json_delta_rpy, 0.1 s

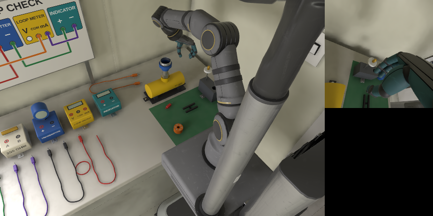R 497 -138 224, 0 0 -100, -51 -86 -1, 30, tips 13 18 105, 18 61 105, 3 60 106. Base. Camera -177 400 882, 54 -34 -77, -52 -85 0

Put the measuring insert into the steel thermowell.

{"arm": {"position": {"x": -10.7, "y": -18.4, "z": -6.5}, "rotation": {"roll": 0.0, "pitch": 0.0, "yaw": 3.6}, "grip": 0.30, "index": {"index_x": 0.0, "index_y": 3.0, "index_z": 0.8}}}
